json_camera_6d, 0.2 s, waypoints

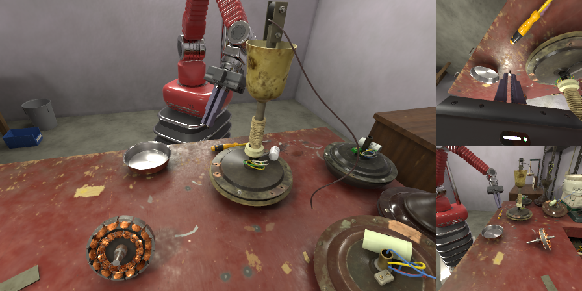R -33 -76 707, -39 91 10, 78 39 -49, 9. Camera 479, 4 -82 -57
{"arm": {"position": [-0.033, -0.076, 0.707], "rotation": [0.492, 0.115, 0.863, 0.778, 0.387, -0.495], "gripper": 0.009}}

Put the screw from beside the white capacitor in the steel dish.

{"arm": {"position": [-0.123, -0.040, 0.683], "rotation": [0.494, 0.118, 0.861, 0.777, 0.385, -0.499], "gripper": 0.008}}
